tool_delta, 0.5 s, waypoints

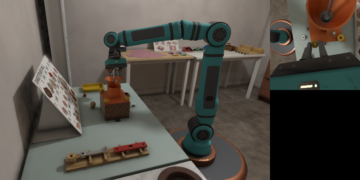R -77 360 958, 17 91 -39, -91 0 -41, 23. Base. Camera 506, 2 39 92, 100 -4 0

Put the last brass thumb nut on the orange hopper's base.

R507493516501500499490 B500500500
